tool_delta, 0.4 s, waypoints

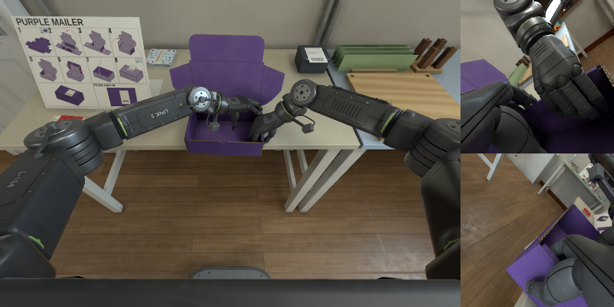R 102 518 397, -2 100 0, -99 -2 -11, 5, tips 13 35 103, 18 54 105, 4 52 104, -10 50 101, -23 51 92. L 55 482 459, 33 94 13, -87 35 -34, 81, tips 13 10 103, 17 -89 104, 3 -91 104, -10 -89 102, -24 -87 86. Base. Head 0 55. Camera 1372, 0 83 56, 100 0 0

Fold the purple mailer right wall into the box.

R499500506500500500495t497505498i500497499m500498499r500500500l500499500 L501506516499500500497t500499500i500501500m500504502r500499500l500500499 B500500500
